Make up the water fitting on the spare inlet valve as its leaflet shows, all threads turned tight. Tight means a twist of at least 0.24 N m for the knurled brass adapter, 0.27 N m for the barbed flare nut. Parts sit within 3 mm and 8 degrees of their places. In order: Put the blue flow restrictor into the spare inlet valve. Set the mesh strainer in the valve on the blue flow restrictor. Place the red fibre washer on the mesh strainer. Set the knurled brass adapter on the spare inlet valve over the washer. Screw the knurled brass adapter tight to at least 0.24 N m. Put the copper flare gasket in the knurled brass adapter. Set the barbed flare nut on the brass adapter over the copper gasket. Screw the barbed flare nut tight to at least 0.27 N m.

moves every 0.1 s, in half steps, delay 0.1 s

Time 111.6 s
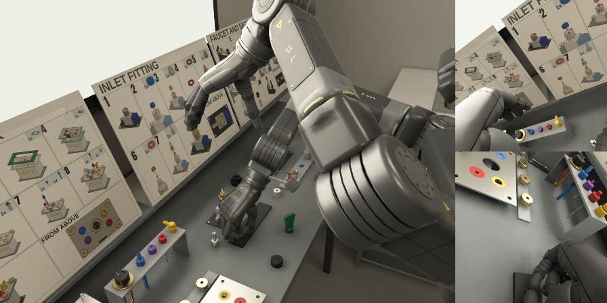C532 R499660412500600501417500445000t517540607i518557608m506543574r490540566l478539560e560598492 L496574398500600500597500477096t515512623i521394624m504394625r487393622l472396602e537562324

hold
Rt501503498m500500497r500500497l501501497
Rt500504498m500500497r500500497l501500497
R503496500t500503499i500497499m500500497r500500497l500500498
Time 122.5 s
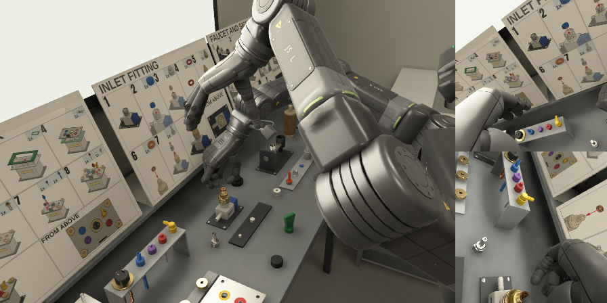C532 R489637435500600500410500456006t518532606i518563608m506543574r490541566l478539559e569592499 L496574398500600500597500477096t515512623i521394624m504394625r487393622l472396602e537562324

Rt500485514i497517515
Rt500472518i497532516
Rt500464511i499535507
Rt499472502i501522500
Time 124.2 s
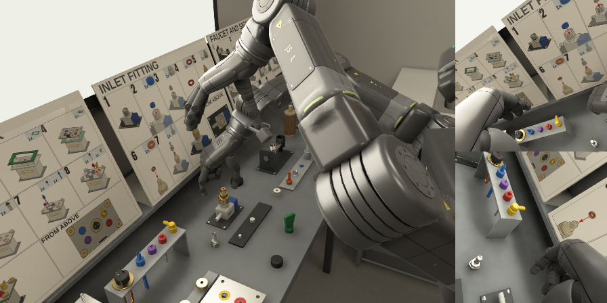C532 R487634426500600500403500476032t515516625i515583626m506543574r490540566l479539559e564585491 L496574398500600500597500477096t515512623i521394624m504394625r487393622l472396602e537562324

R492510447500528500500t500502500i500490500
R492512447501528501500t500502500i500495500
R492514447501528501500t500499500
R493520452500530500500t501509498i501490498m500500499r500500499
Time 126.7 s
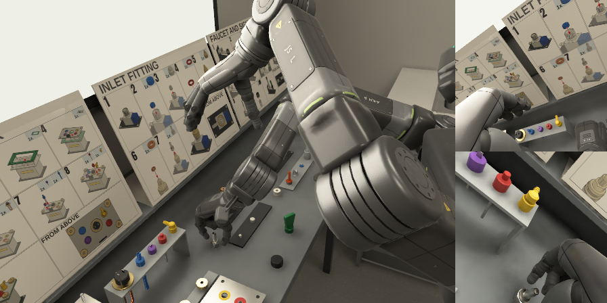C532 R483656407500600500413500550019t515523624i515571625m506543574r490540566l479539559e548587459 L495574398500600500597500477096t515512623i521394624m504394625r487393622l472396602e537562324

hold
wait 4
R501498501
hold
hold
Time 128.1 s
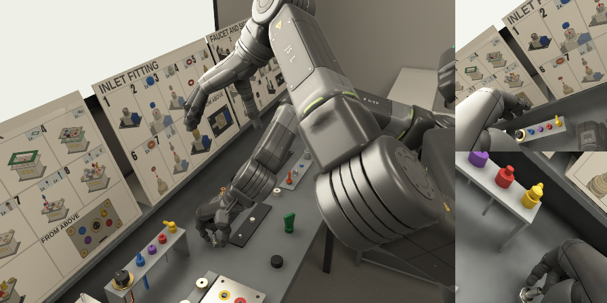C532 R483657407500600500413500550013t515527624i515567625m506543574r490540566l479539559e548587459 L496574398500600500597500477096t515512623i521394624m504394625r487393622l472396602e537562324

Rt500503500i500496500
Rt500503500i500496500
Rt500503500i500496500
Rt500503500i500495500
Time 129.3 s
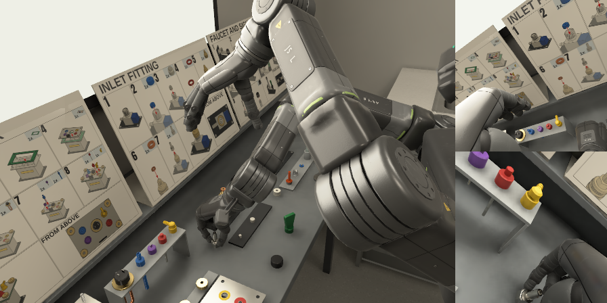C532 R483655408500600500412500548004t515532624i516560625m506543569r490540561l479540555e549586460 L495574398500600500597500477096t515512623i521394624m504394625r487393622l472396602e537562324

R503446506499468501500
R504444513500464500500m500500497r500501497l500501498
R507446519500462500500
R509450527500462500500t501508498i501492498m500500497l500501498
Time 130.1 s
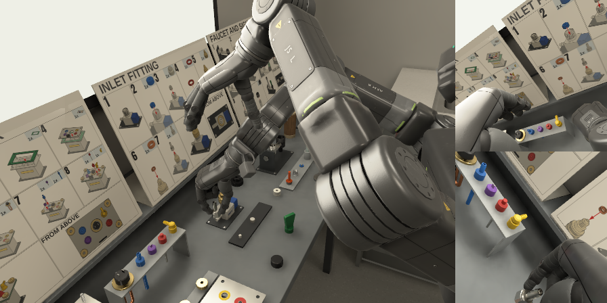C532 R485637416500600500400500502006t515531624i516560626m506544564r490542557l478541552e559582481 L496574398500600500597500477096t515512623i521394624m504394625r487393622l472396602e537562324

R514476550499462499500l501499501
R514476550500462500500
R514476550500462500500
R514480550500462500500
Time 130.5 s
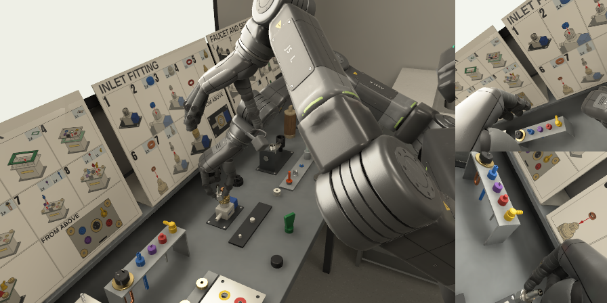C532 R487633426500600500403500476006t515531624i515560626m506544566r490542559l479540553e566585492 L496574398500600500597500477096t515512623i521394624m504394625r487393622l472396602e537562324

R513488548500462500500
R509504536500472500500
R507514519500482500500
R504514504
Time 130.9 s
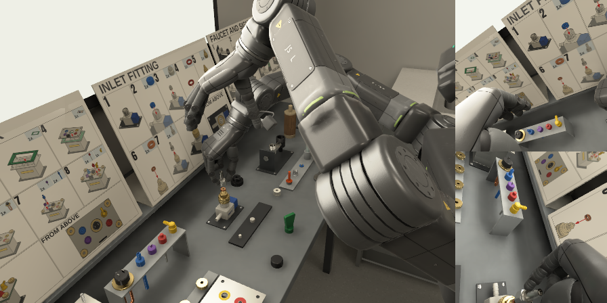C532 R489632435500600500411500455006t515531624i515560626m506544566r490542559l479540553e569591499 L496574398500600500597500477096t515512623i521394624m504394625r487393622l472396602e537562324

hold
hold
R501498499
hold
hold
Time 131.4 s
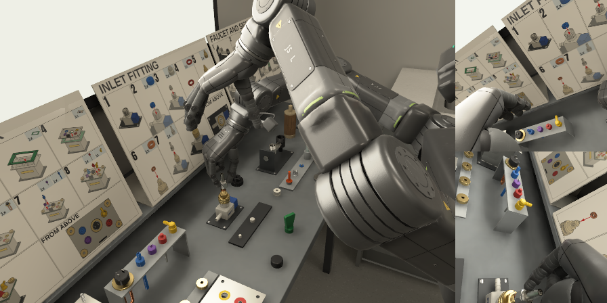C532 R489633435500600500412500453006t515531624i515560626m506544566r490542559l479540553e569591499 L496574398500600500597500477096t515512623i521394624m504394625r487393622l472396602e537562324

hold
hold
R503498497
R503498497500498500500
Rt500504499m500500501l500500501
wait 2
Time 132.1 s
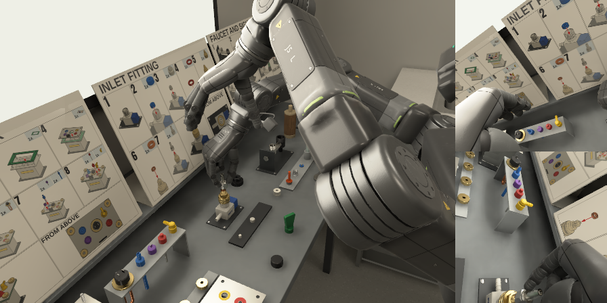C532 R489633435500600500412500453006t515531624i515560626m506544566r490542559l478540554e569591499 L496574398500600500597500477096t515512623i521394624m504394625r487393622l472396602e537562324

R502498496503500503500
R503498494505500509500e504488499
R503498494507500510500
R504498496505500511500
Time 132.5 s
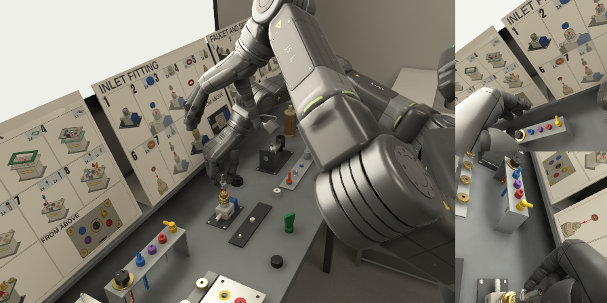C532 R489633434496600503412498453006t515531624i515560626m506544567r490542559l478540554e570590499 L496574398500600500597500477096t515512623i521394624m504394625r487393622l472396602e537562324

hold
hold
hold
R500498500
hold
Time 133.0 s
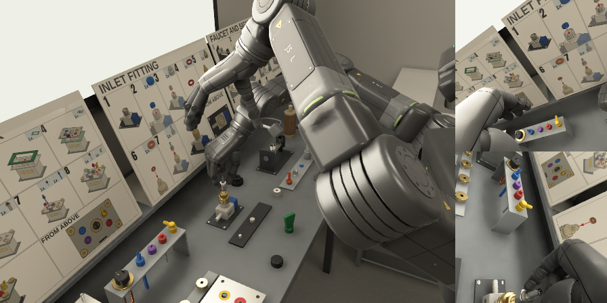C532 R489634434493600504412495452006t515531624i515560626m506544567r490542559l478540554e570589499 L496574398500600500597500477096t515512623i521394624m504394625r487393622l472396602e537562324

hold
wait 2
R504498499
hold
hold
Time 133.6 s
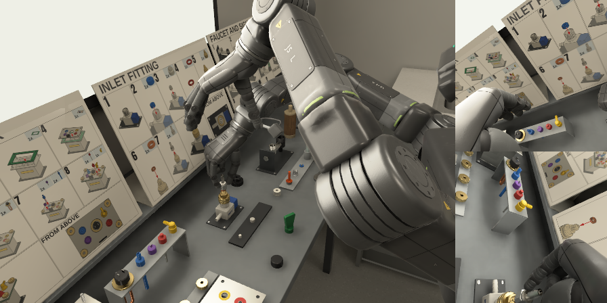C532 R490634434493600504412495452006t515531624i515560626m506544567r490542559l478540554e570589499 L496574398500600500597500477096t515512623i521394624m504394625r487393622l472396602e537562324

Rt499504499
hold
hold
hold
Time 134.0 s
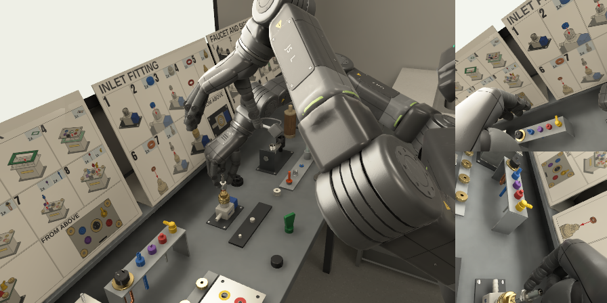C532 R490634434493600504412495452006t514531624i515560626m506544567r490542559l478540554e570589499 L496574398500600500597500477096t515512623i521394624m504394625r487393622l472396602e537562324

R500498497
R500500497
R501502499
R501504499
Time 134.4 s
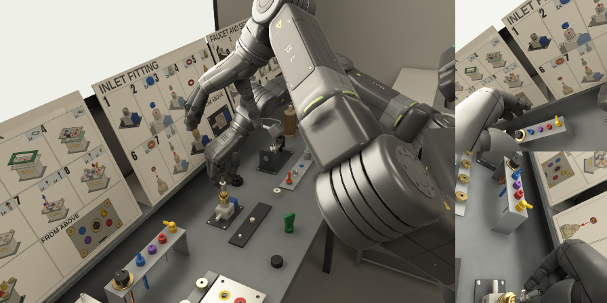C532 R489634434493600504412495452006t514531624i515560626m506544567r490542559l478540554e570590499 L496574398500600500597500477096t515512623i521394624m504394625r487393622l472396602e537562324

R501504499
R503504497
R503504497
hold
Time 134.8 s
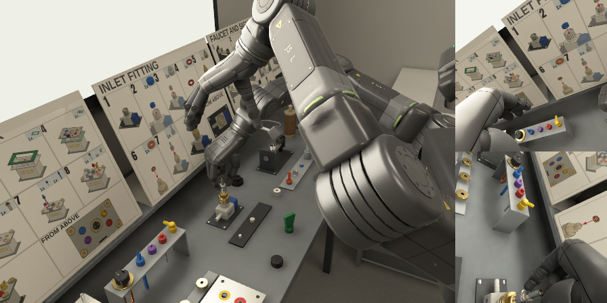C532 R489635434493600504412496452006t514531624i516560626m506544567r490542559l478540554e570590499 L496574398500600500597500477096t515512623i521394624m504394625r487393622l472396602e537562324

Rt501506499i501495499
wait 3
Rt501504499i500496499
Rt500501500i500499500
Rt500499500i500501500
Rt500499500i500501500
Rt500498500i500502500
Rt500498500i500503500
R503498500t500494500i499507500m500500501r500500501l500500501
Rt501496500m500500502r500498503l500500502
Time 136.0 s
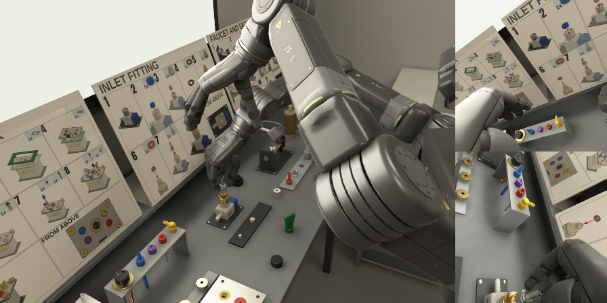C532 R489636434493600504412496452012t514527625i516565626m506544567r490542559l478540554e570590499 L496574398500600500597500477096t515512623i521394624m504394625r487393622l472396602e537562324

Rt501498500i500503500m500501503r500498503
Rm500500502r500498503l500500502
Rm500500502r500500502
R500498500499496496500i499500499m500500502r500500502l500500502
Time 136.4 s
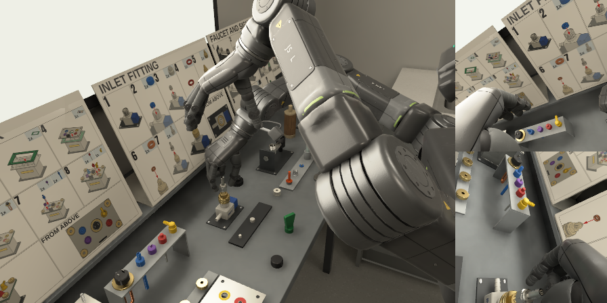C532 R489636434493600504412495452016t515525625i516568626m506544570r490539563l478540557e570590500 L496574398500600500597500477096t515512623i521394624m504394625r487393622l472396602e537562324

R501500501497490491500m500500502r500500502
R500500503496486490500m500500502r500500502
R500500503495486491500m500500502r500501502l501499502
R500498500496490493500
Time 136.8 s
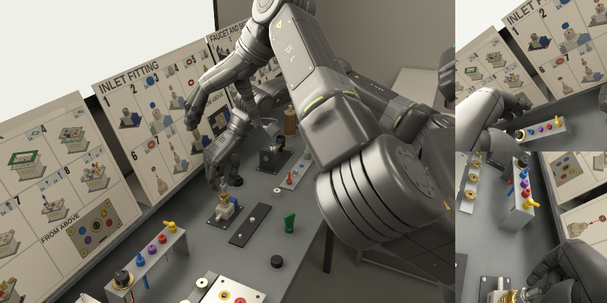C532 R489636435499600501416499446016t515525625i515568625m506544572r490540566l478540559e569593499 L496574398500600500597500477096t515512623i521394624m504394625r487393622l472396602e537562324

Rm500500501
Rm500499501
R504498499
hold
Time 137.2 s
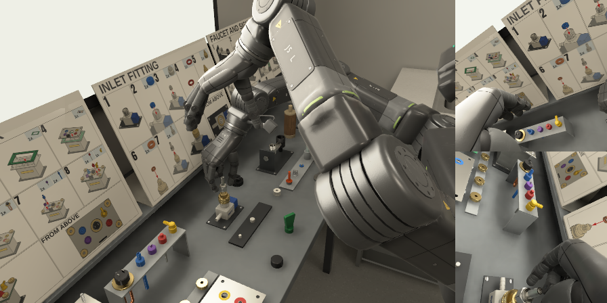C532 R489636435500600500417500444015t515525625i515568625m507543574r490540566l479539560e569593499 L496574398500600500597500477096t515512623i521394624m504394625r487393622l472396602e537562324

Rm500500501
Rt500506500i500496500
hold
Rt500505500i500496500
Rt500505500i500496500
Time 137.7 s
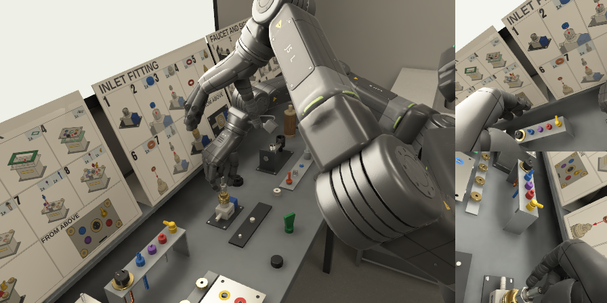C532 R490636435500600500417500444009t515530625i515565625m507543574r490540566l479539560e569593499 L496574398500600500597500477096t515512623i521394624m504394625r487393622l472396602e537562324

Rt500505500i500496500
Rt500501500i500499500
R501498499t501505498i501495498m500500499r500500499l500500499
Rt501511496i502489496m500500497r500500497l500500497
Rt501514495i502486496
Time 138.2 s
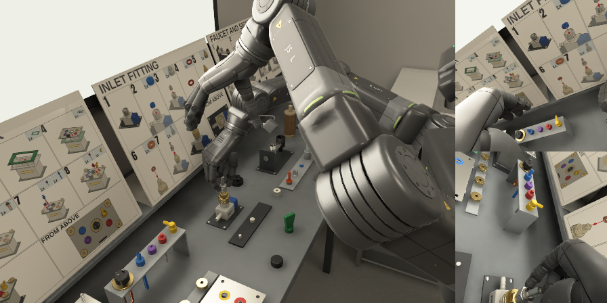C532 R490636435500600500417500444005t515533624i515563625m507544573r490540565l479539559e569593499 L496574398500600500597500477096t515512623i521394624m504394625r487393622l472396602e537562324

Rm500500497r500500497l501500497
R501498499499508501500m500500497r500500497
R501498499499522501500m500500497r500500497l501501498
R501498499500546500500m500500497r500500497l500500498
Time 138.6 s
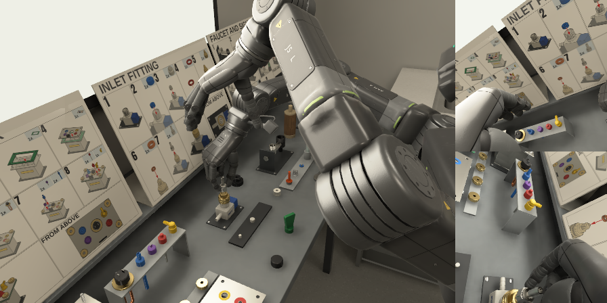C532 R490636435500600499414500449004t515534624i515562625m507544569r490540561l479540555e569592499 L496574398500600500597500477096t515512623i521394624m504394625r487393622l472396602e537562324

R501498499501572499500
R501500499501592499500t502511497i502490497m500500497r500500497l500500498e491444462
R501500499500606500500m500500497l500501498
R501500499501616501500m500500497r499501498
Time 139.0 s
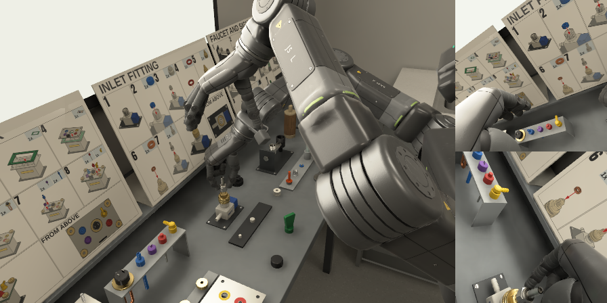C532 R489636435501600500400501504004t515534624i516562625m507544566r491540558l479540553e568583493 L496574398500600500597500477096t515512623i521394624m504394625r487393622l472396602e537562324

R501498499501622501500t501512496i501488496m500500497l500501499e454456405
R501498499500622500500i501487496m500501498r500501499l500501499
R503498500500622500500t502513496r500501499
R503498500500614500500l500501499
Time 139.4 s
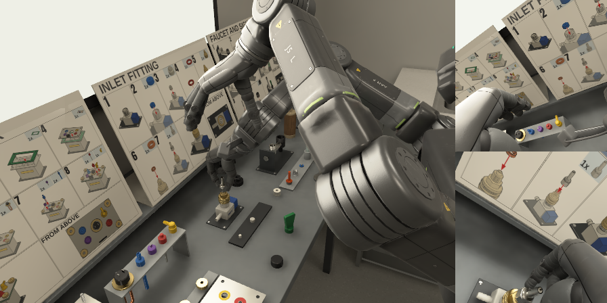C532 R489636434500600499436500576005t515534624i515562625m507545563r490541557l478541551e559576474 L495574398500600500597500477096t515512623i521394624m504394625r487393622l472396602e537562324

R506498500503576500500
R506498500501532499500r500502499
Rt501511497i502489496
R504498502500500500500t501512496i502487495
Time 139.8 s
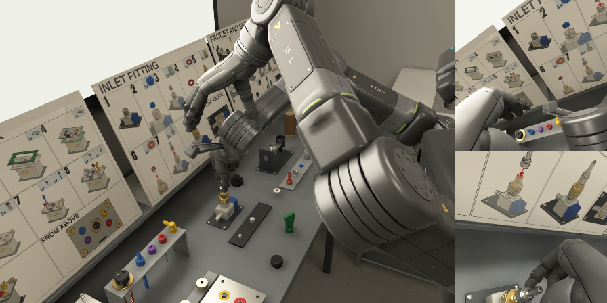C532 R489636434500600500465500594004t516534624i515562625m507545563r490543556l478542551e555577466 L495574398500600500597500477096t515512623i521394624m504394625r487393622l472396602e537562324

hold
Ri502487496
Rt500507498i501493498m500500501r500500501l500500501
Rt500496500i500504500m500500502r500499502
Rt499495500i502505500m500500503r500499502l500499502
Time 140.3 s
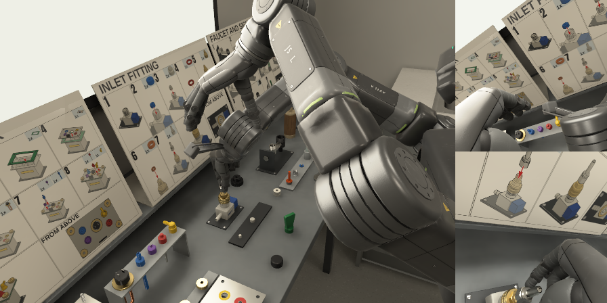C532 R489636434500600501465499594006t516533624i515564625m507545564r490543557l478542551e555577466 L496574398500600500597500477096t515512623i521394624m504394625r487393622l472396602e537562324

Rt494497500i505503500m500500503r500499502l501499502
Rt489501500i510499500r500500502
Rt488505500i511495500m500500502r500500502l501500502
Rt492507500i508494500
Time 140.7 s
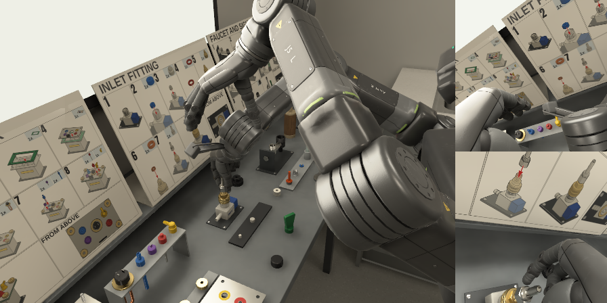C532 R489636434500600500465500594008t506532624i526564625m507545567r490542559l479541554e555577466 L496574398500600500597500477096t515512623i521394624m504394625r487393622l472396602e537562324

Rt500509500i501491499r500500501l500500501
Rt508513498i495487497m500500501
Rt511514497i493485495r500500501
Rt513509498i495490496l500500501
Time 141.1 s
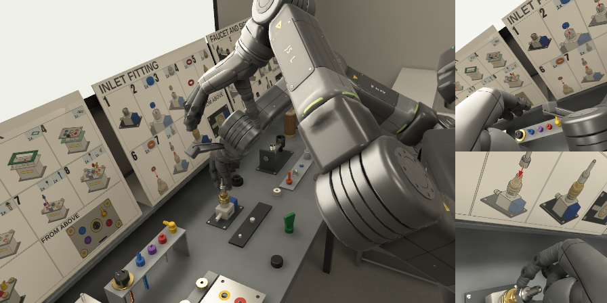C532 R489636434500600500465500594000t504539624i526557625m507545568r490542560l478541555e555577466 L496574398500600500597500477096t515512623i521394624m504394625r487393622l472396602e537562324

Rt513509498m500500501
Rt513510497i496490496
Ri495489495
Rt512512496i495488495
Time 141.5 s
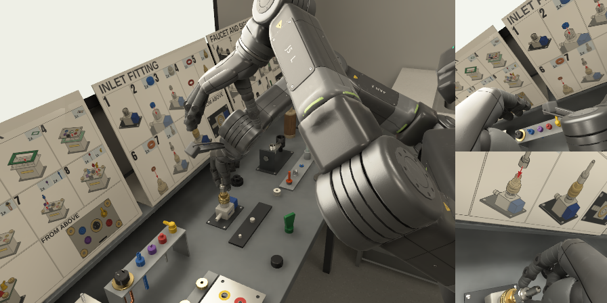C532 R490636435500600500465500594001t508536625i524559625m507545569r490542561l478541555e555577466 L496574398500600500597500477096t515512623i521394624m504394625r487393622l472396602e537562324

Rt511514495i495487495
Rt511515494
Rt510516494i498486495
hold
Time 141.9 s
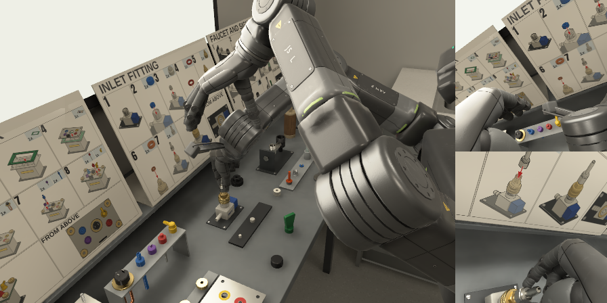C532 R489636435500600500465500594004t515534625i518561625m507545569r490542561l478541555e555577466 L496574398500600500597500477096t515512623i521394624m504394625r487393622l472396602e537562324

Rt503499500i498502500r500500501
Rt502496500i498504500
Rt501496499i498504499
Rt497497499i502503499
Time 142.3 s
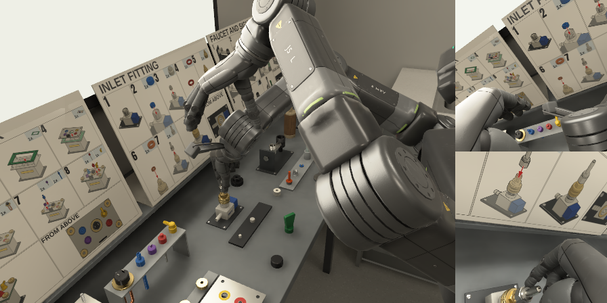C532 R489636434500600500465500594009t517531624i515565625m507545569r490542562l478541556e555577466 L495574398500600500597500477096t515512623i521394624m504394625r487393622l472396602e537562324

R503498500t490500500i508500500
Rt487504500i512497500
Rt488506500i511494500
Rt496508499i504493499
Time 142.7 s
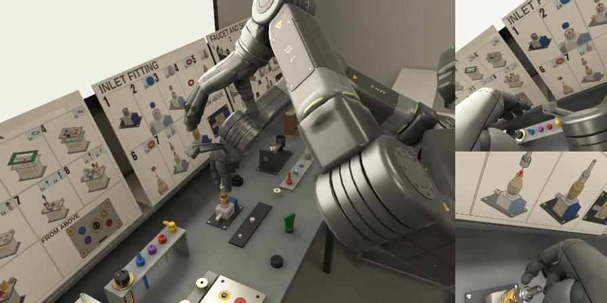C532 R489636434500600500465500594006t504533624i528563625m507545569r490542562l478541556e555577466 L496574398500600500597500477096t515512623i521394624m504394625r487393622l472396602e537562324

Rt505511499i497489498
Rt511514498i494486496
Rt513510499i494489497
hold
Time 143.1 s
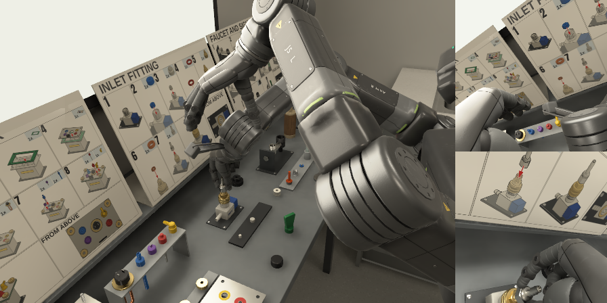C532 R489636434500600500465500594000t505538624i526558625m507545569r490542562l478541556e555577466 L496574398500600500597500477096t515512623i521394624m504394625r487393622l472396602e537562324

Rt512510498i495489496
Rt511511496i496488495m500500501
Rt511512495i496488494
Rt511514494i496487494
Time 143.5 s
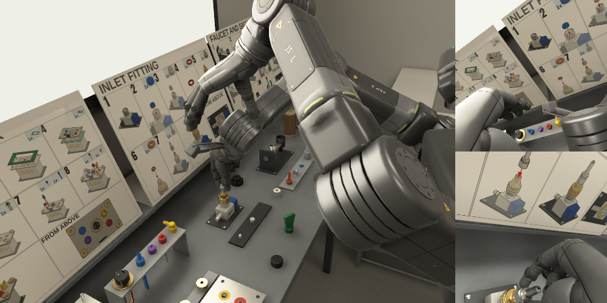C532 R489636435500600500465500594002t510535625i522560625m507545570r490542562l478541556e555577466 L496574398500600500597500477096t515512623i521394624m504394625r487393622l472396602e537562324

Ri496486494
Rt509516494i497486495
Rt508516494
Rt503500500i499501500
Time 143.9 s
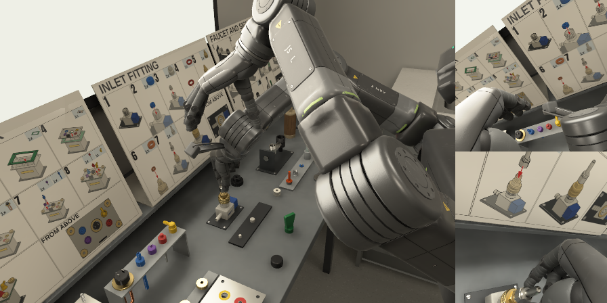C532 R489636435500600500465500594004t516534624i516562625m507545570r490542562l478541556e555577466 L496574398500600500597500477096t515512623i521394624m504394625r487393622l472396602e537562324

Rt501497500i499503500
Rt501495500i499504500
Rt499496500i501503500
Rt493499500i506501500
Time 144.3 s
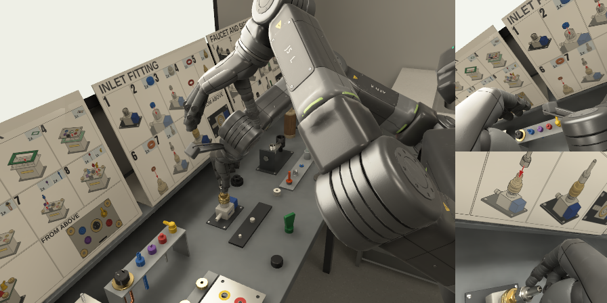C532 R489636434500600500465500594010t517530624i515566625m507545570r490542562l478541556e555577466 L495574398500600500597500477096t515512623i521394624m504394625r487393622l472396602e537562324

Rt488503500i511498500
Rt487506500i512495500
Rt492507499i507493499
Rt501510499i500490498
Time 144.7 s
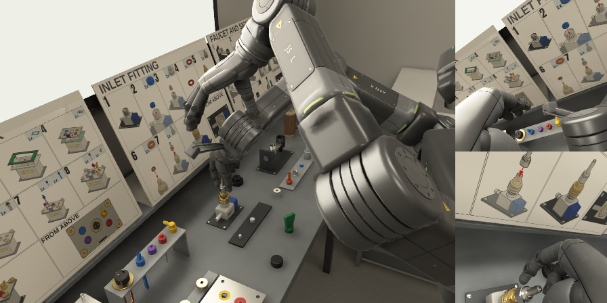C532 R489636434500600500465500594004t503535624i529562625m507545570r490542562l478541556e555577466 L496574398500600500597500477096t515512623i521394624m504394625r487393622l472396602e537562324

Rt509513498i495487496
Rt511514497i493486495
Rt513509499i495490497
Rt513509498
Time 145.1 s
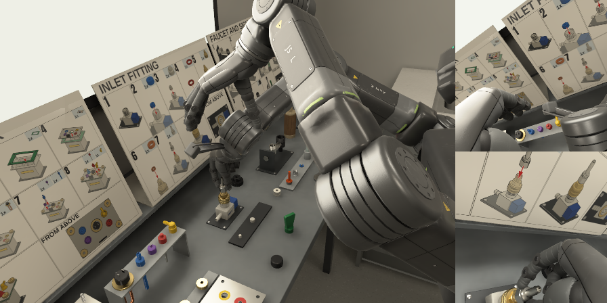C532 R489636434500600500465500594000t505539624i525558625m507545570r490542562l478541556e555577466 L496574398500600500597500477096t515512623i521394624m504394625r487393622l472396602e537562324

Rt513510497i496490496
Rt512511496i495489495
Rt512512495i495488494
Rt511514495i495487495
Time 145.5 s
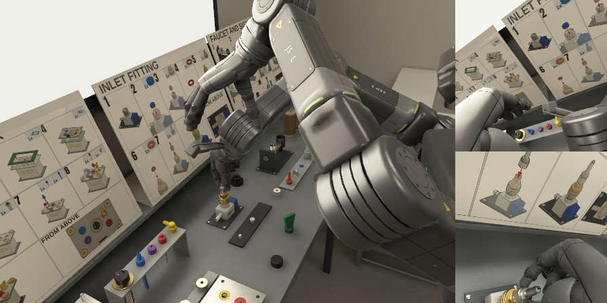C532 R489636435500600500465500594002t510535624i522560625m507545570r490542562l478541556e555577466 L496574398500600500597500477096t515512623i521394624m504394625r487393622l472396602e537562324

hold
Rt510516494i498486495
hold
Rt503498500i499502500
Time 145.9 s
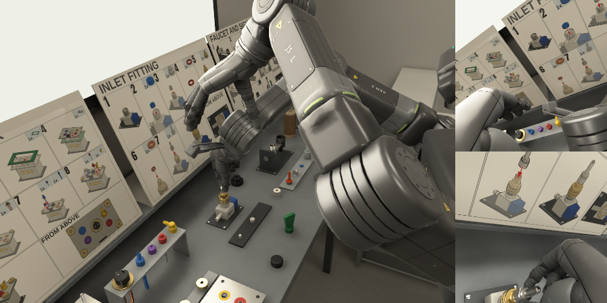C532 R490636435500600501465499594004t517534624i516562625m507545570r490542562l478541556e555577466 L496574398500600500597500477096t515512623i521394624m504394625r487393622l472396602e537562324

Rt501495500i499505500
Rt500496500
Rt495497500i504503500
R503498500t489501500i509499500
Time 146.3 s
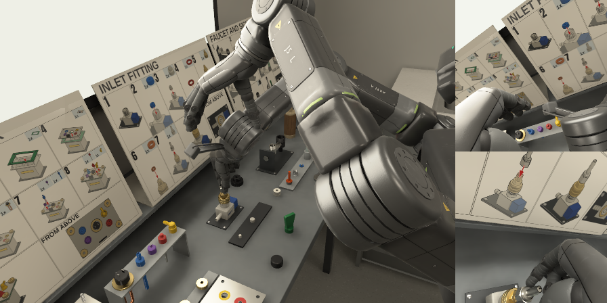C532 R489636434500600500465500594011t516530625i516566625m507545570r490542562l478541556e555577466 L495574398500600500597500477096t515512623i521394624m504394625r487393622l472396602e537562324

Rt486505500i512496500
Rt490507499i509494499
Rt498509499i503492499
Rt506512498i496488497
